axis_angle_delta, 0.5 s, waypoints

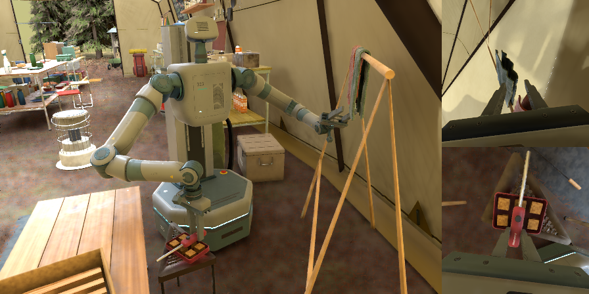R 529 -343 383, -1 2 -100, -98 -22 0, 29. L 605 416 750, 76 -36 54, 55 80 -23, 51. Camera 1395 -799 1084, -78 52 -34, 57 82 -4

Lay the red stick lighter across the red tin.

right position: -0.1 0.0 -0.2; rotation: 0.99 -0.14 0.00 0.5; gripper: 5.0
left position: 0.0 0.0 0.0; rotation: 0.91 0.40 0.13 0.1
